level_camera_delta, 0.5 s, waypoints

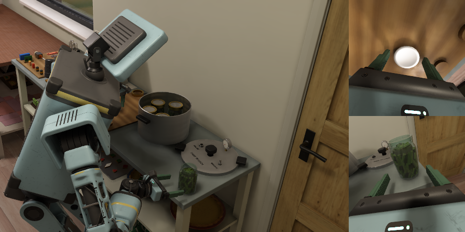R 75 1031 1248, 85 20 49, 50 2 -87, 98. L -248 1049 1901, 0 100 1, -68 1 -73, 87. Base. Camera 1082, 4 49 87, 100 -7 0

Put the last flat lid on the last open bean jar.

R500499500500500500500 L500500500499500499472 B500500500
